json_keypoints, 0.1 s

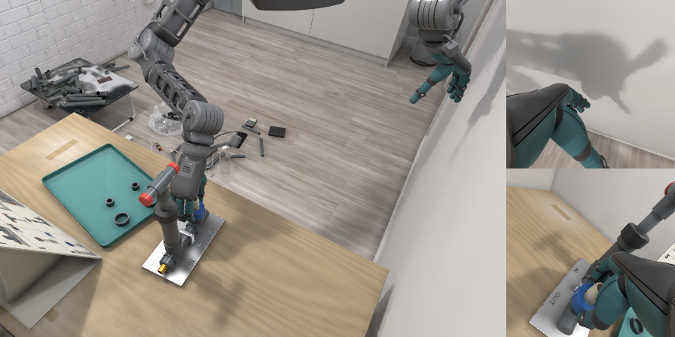R 540 -457 84, 0 0 -100, 78 -62 0, 39, tips 16 19 124, 24 74 125, 7 73 125, -10 43 56. L 557 128 317, -3 -6 -100, -8 -100 6, 96, tips 15 12 123, 21 -106 124, 4 -106 125, -13 -107 122. Base. Camera 1078 -514 766, -66 25 -71, 31 95 5
{"right": {"points": [539.7, -456.9, 204.3, 516.4, -438.2, 84.3, 562.9, -475.1, 84.2], "thumb": [15.9, 19.1, 124.2], "index": [24.0, 74.0, 125.3], "middle": [6.5, 72.9, 124.8], "ring": [-10.2, 42.8, 55.8]}, "left": {"points": [559.7, 134.9, 436.3, 552.1, 70.1, 320.1, 561.1, 185.6, 313.1], "thumb": [15.0, 12.0, 123.1], "index": [21.1, -105.7, 124.2], "middle": [4.0, -106.2, 125.3], "ring": [-12.6, -106.9, 121.5]}, "base": [0.0, 0.0, 0.000]}

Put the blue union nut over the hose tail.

{"right": {"points": [539.2, -456.6, 201.2, 529.1, -436.3, 81.2, 549.5, -476.2, 81.2], "thumb": [16.3, 39.7, 119.9], "index": [23.0, 62.4, 123.1], "middle": [5.4, 62.8, 122.6], "ring": [-10.2, 42.4, 56.0]}, "left": {"points": [559.5, 135.3, 436.3, 551.9, 70.6, 320.1, 561.0, 186.1, 313.1]}}
